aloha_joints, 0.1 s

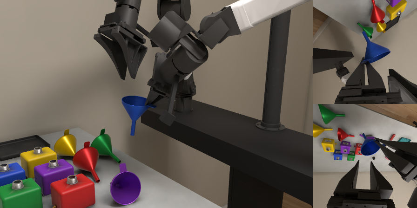R joints 30 18 67 65 86 15, 417 -72 258, 40 29 -87, -30 94 18, 31. L joints 35 12 103 24 47 -68, 385 -34 188, 0 -83 -55, 86 -27 42, 4. Camera 795 597 387, -55 -80 -25, -83 56 0
[0.614, 0.204, 1.803, 0.413, 0.823, -1.190, 0.06, 0.515, 0.313, 1.175, 1.140, 1.510, 0.267, 0.41]

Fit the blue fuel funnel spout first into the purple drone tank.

[0.614, 0.204, 1.803, 0.413, 0.823, -1.190, 0.00, 0.491, 0.315, 1.277, 1.081, 1.490, 0.272, 0.41]
